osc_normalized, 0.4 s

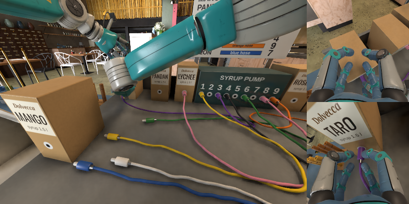R 643 45 68, 86 10 -50, -47 -22 -85, 26, tips 0 -20 123, 20 0 124, 0 19 124, -20 0 124. L 706 28 203, 54 -62 -58, -27 -77 58, 32, tips 0 20 123, 20 0 123, 0 -25 124, -24 0 124. Base. Head -9 28. Camera 168 -14 245, 88 -14 -46, -15 -99 0

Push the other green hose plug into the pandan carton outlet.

[-0.154, 0.057, 0.121, 0.000, 0.000, 0.000, 0.60, 0.000, 0.000, 0.000, -0.001, 0.000, -0.006, 0.000, 0.003, -0.007, 0.000, 0.000, 0.000, 0.002, 0.002, 0.140, 0.000, 0.000, 0.000, 0.57, 0.000, 0.000, 0.000, 0.000, 0.000, 0.000, 0.000, 0.038, -0.005, 0.024, 0.000, -0.008, 0.000, 0.000, 0.000, 0.000, 0.000]
